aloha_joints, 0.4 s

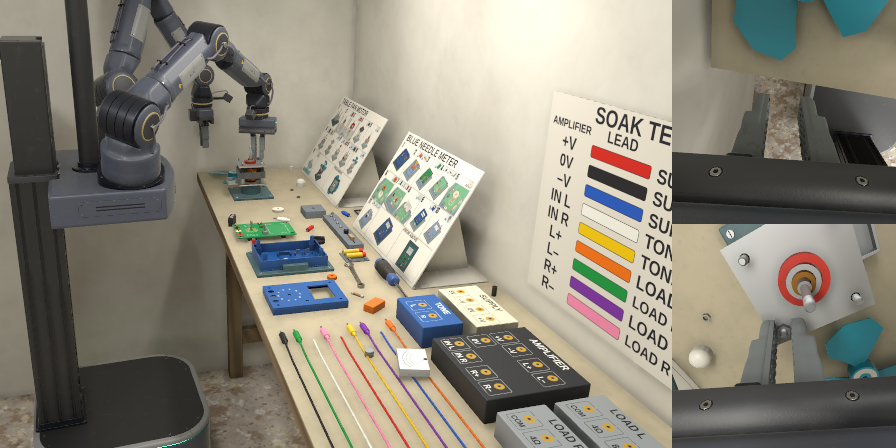R joints -47 77 -9 55 -6 63 162, 475 203 117, 0 0 -100, -90 43 0, 12. L joints 21 20 -11 119 -25 32 -9, 342 381 123, 2 0 -100, 2 -100 0, 23. Torso joints 576. Base. Camera -75 -1843 646, 35 87 -34, 93 -36 3
[0.359, 0.355, -0.194, 2.084, -0.437, 0.550, -0.164, 0.21, -0.821, 1.337, -0.165, 0.954, -0.101, 1.101, 2.834, 0.10, 0.576, 0.000, 0.000, 0.000]

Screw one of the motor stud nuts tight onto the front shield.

[0.358, 0.355, -0.194, 2.085, -0.437, 0.550, -0.164, 0.21, -0.806, 1.337, -0.128, 0.951, -0.142, 1.107, 2.662, 0.22, 0.576, 0.000, 0.000, 0.000]
